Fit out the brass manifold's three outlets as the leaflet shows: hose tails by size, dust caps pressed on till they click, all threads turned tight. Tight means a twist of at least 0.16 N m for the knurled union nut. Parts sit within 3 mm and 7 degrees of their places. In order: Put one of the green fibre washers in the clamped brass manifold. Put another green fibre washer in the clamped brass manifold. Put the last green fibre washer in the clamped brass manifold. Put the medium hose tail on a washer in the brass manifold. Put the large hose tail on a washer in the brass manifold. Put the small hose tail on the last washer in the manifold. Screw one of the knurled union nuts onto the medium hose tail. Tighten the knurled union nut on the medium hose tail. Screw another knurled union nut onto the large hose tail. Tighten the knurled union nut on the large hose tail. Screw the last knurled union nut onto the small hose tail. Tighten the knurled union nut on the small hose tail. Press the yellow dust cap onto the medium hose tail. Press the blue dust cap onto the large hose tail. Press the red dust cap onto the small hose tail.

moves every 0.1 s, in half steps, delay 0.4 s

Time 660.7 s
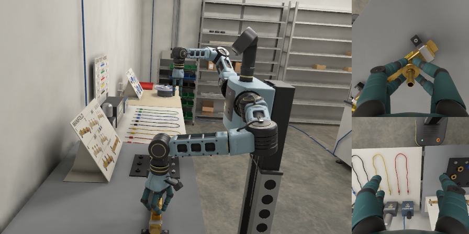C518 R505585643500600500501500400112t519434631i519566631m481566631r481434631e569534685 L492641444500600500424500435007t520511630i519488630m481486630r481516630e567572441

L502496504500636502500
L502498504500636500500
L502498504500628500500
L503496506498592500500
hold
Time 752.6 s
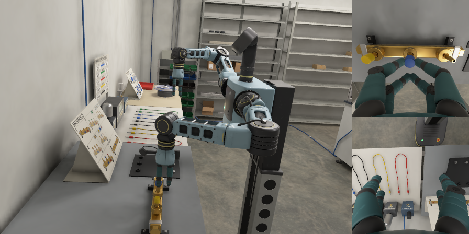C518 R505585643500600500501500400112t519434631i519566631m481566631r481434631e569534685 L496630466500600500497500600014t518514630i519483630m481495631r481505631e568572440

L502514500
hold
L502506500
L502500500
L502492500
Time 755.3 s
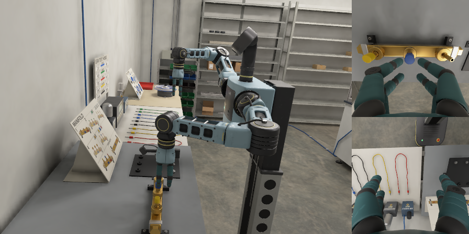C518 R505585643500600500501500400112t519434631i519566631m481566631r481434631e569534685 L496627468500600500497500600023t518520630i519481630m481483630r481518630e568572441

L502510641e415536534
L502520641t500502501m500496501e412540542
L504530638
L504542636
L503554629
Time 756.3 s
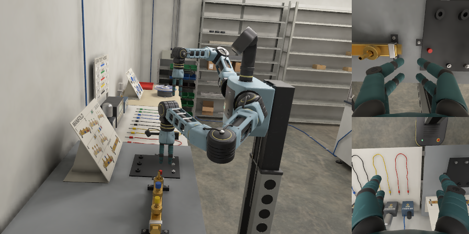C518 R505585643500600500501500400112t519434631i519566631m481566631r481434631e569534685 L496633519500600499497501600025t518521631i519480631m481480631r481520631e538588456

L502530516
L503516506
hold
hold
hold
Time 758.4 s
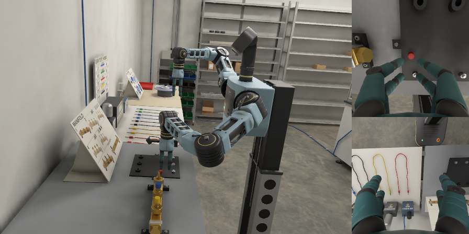C518 R505585644500600500501500400112t519434631i519566631m481566631r481434631e569534685 L496646530500600500497500600025t518521631i519480631m481480631r481520631e534595464

L502520500
L502512500t500495500i500504500m500505500r500496500
Lt500495500i500504500m500505500r500496500
Lt500495500i500504500m500505500r500496500
Lt500495500i500504500m500505500r500496500
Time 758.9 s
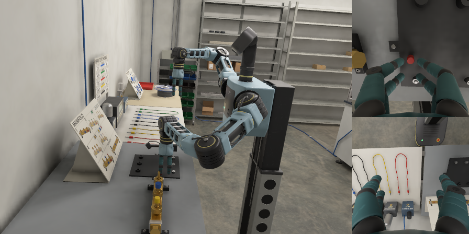C518 R505585644500600500501500400112t519434631i519566631m481566631r481434631e569534685 L495653530500600500497500600021t518518631i519481631m481482631r481518631e534597464

Lt500501500i500499500m500505500r500496500
Lm500505500r500496500
L502500498t500501499m500505500r500496500
Lm500505500r500496501
Lr500496500
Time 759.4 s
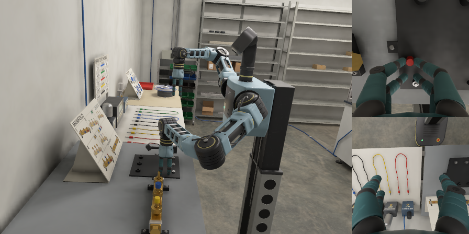C518 R505585644500600500501500400112t519434631i519566631m481566631r481434631e569534685 L495654530500600500497500600012t518513632i519484631m481489631r481513631e534597464

Lr500495500
Lt500493498i500512496m500511495r500489495
L502494500t500485494i500523490m500522487r500479488
L502484500t500480490i500531483m500530479r500471480
L503470494
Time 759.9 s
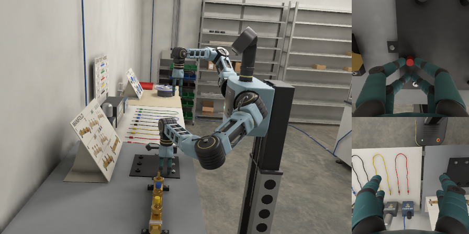C518 R505585644500600500501500400112t519434631i519566631m481566631r481434631e569534685 L495654530500600500497500600015t518514631i519483631m481494632r481508631e534597464

L504456481t500481490
L504442463m500529480
L505432443
L508424427
L510422414
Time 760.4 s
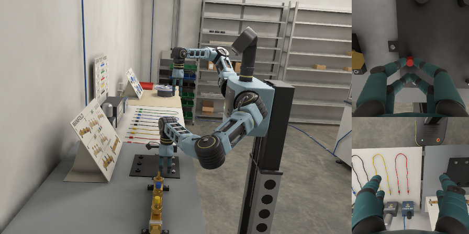C518 R505585644500600500501500400112t519434631i519566631m481566631r481434631e569534685 L495651530500600500497500600009t518511630i519487630m481496631r481506630e534596463

L511424406
L511426400
L510432398
L511438400
L511448406500500498500
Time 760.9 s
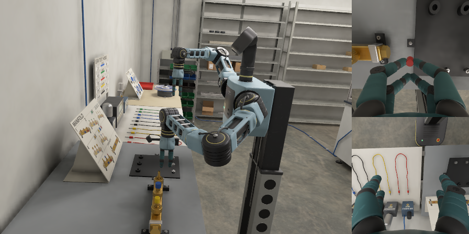C518 R505585644501600500501500400112t519434631i519566631m481566631r481434631e569534685 L497637517499600500497500600008t518511630i519486630m481496631r481506630e542587453

L511462418
L509476435
L507490453
L503498470
hold
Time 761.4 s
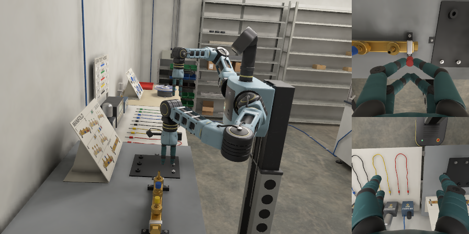C518 R505585643500600500501500400112t519434631i519566631m481566631r481434631e569534685 L498624497499600500497500600008t518511630i519486630m481496631r481506630e555577444

hold
hold
hold
hold
hold
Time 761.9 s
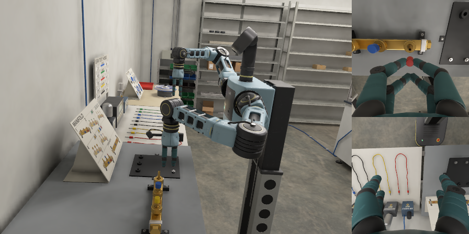C518 R505585643500600500501500400112t519434631i519566631m481566631r481434631e569534685 L499622489500600500497500600008t518511630i519486630m481496631r481506630e560575443

L504498502
hold
hold
L502500502
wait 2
L496504500
L488510499
L482516500
L482522500
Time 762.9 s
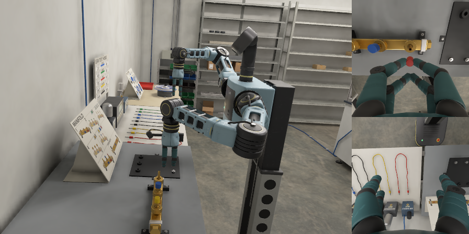C518 R505585643500600500501500400112t519434631i519566631m481566631r481434631e569534685 L499622489500600500497500600008t518511630i519486630m481496631r481506630e559575443

L484522500
L490522501
L496518500
L500516500
L502514500
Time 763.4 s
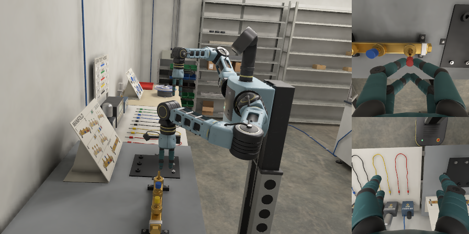C518 R505585643500600500501500400112t519434631i519566631m481566631r481434631e569534685 L496626489500600500497500600008t518511630i519486630m481496631r481506630e557577444

L502516500
L502516500
L502518500
L502516500
L502516500t500482492i500530482
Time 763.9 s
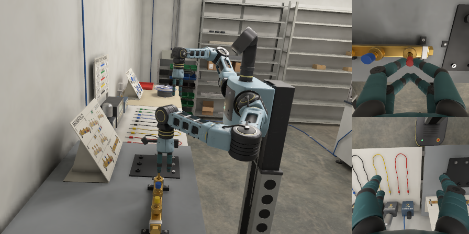C518 R505585643500600500501500400112t519434631i519566631m481566631r481434631e569534685 L495629489500600500497500600008t518511630i519486630m481496631r481506630e557578444

L502514500
L502516500
hold
hold
L502506500
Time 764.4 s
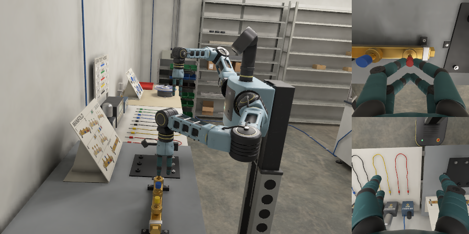C518 R505585644500600500501500400112t519434631i519566631m481566631r481434631e569534685 L495632489500600500497500600008t518511630i519487630m481496631r481506630e557579444

L502500500
L502494500
L502490500
L502490500
hold
hold
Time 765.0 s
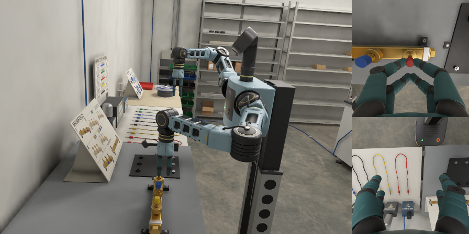C518 R505585644500600500501500400112t519434631i519566631m481566631r481434631e569534685 L495632489499600500497500600008t518512630i519487630m481496631r481506630e557579444

hold
Lt500490496i500516493m500516491r500485492
Lt500500499i500501500m500499500r500499500
Lt500502500i500498500m500498500r500502500
Lt500504500i500496500m500496500r500504500
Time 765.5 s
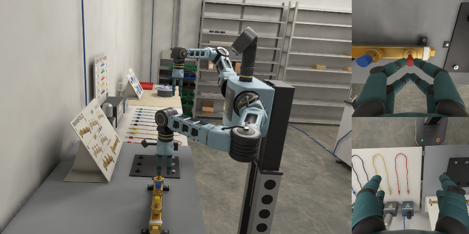C518 R505585643500600500501500400112t519434631i519566631m481566631r481434631e569534685 L495632489501600500497500600009t518512630i519487630m481496631r481506631e557579444

Lt500507500i500493499m500489499r500511499
Lt500507500i500493500m500489500r500510500
Lt500502500i500497500m500491500r500508500
Li500502500
L502494500
L502484502
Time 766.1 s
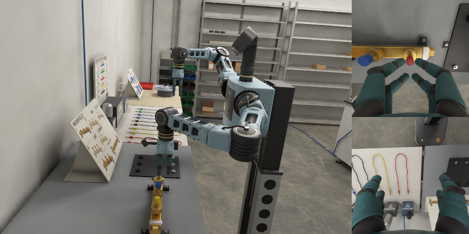C518 R505585643500600500501500400112t519434631i519566631m481566631r481434631e569534685 L495631489500600500497500600024t518520631i519480630m481486631r481515631e557579444

L504466502t500511500i500489500m500488500r500512500
L504448502i500488501
L506428499t500509500
L508408499
L510402501
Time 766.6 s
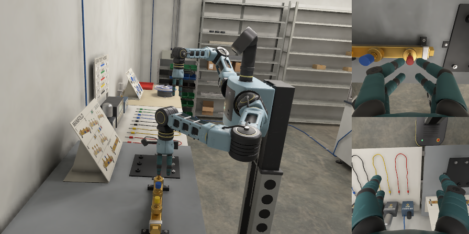C518 R505585643500600500501500400112t519434631i519566631m481566631r481434631e569534685 L495629489500600500497500600026t518522631i519479630m481479631r481521631e557578444

L512410501
L512430501
L510454501
L508476501
L506490499
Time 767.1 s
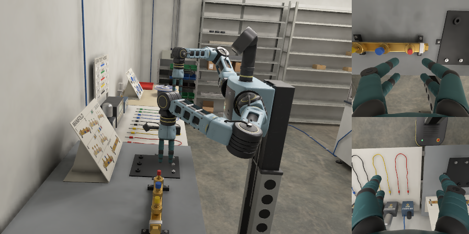C518 R505585643500600500501500400112t519434631i519566631m481566631r481434631e569534685 L496612489500600500497500600045t518530631i519469631m481470631r481530631e555575444

hold
hold
hold
hold
hold
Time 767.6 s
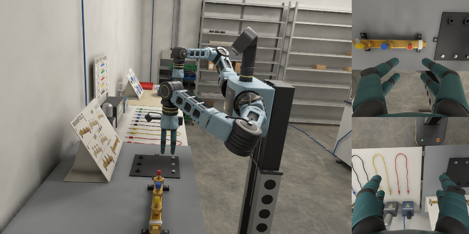C518 R505585643500600500501500400112t519434631i519566631m481566631r481434631e569534685 L497606489500600500497500600045t518530631i519469631m481470631r481530631e555574444

hold
hold
hold
hold
hold
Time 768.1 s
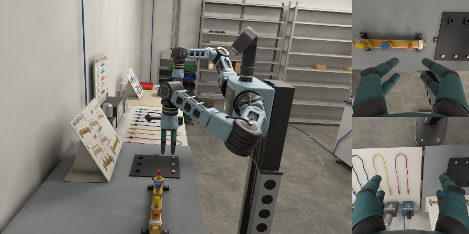C518 R505585643500600500501500400112t519434631i519566631m481566631r481434631e569534685 L497606489500600500497500600045t518530631i519469631m481470631r481530631e555574444

hold
hold
hold
hold
hold
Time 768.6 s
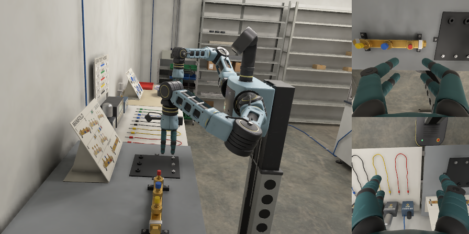C518 R505585643500600500501500400112t519434631i519566631m481566631r481434631e569534685 L497606489500600500497500600045t518530631i519469631m481470631r481530631e555574444

done
